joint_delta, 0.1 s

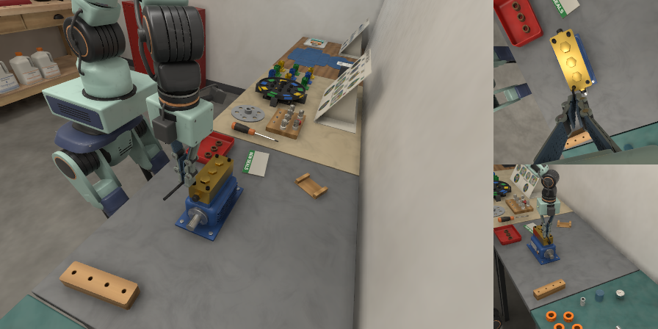R joints 6 25 -27 108 16 54 56, 424 -199 176, -3 6 -100, 99 -13 -4, 3. Torso joints 388. Base. Camera 651 -516 541, -22 73 -64, 92 37 10

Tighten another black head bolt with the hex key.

R495502491501507505537497 B500500500
